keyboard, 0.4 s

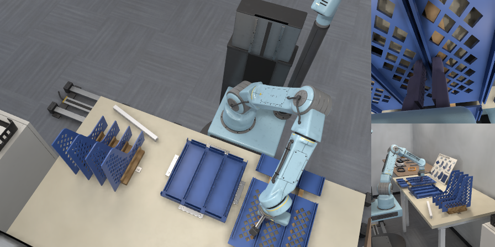R 272 1217 327, -1 100 0, -91 -1 42, 10. Base. Camera 1252, -1 86 51, 100 1 0

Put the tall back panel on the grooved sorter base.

> r13 s1 x10
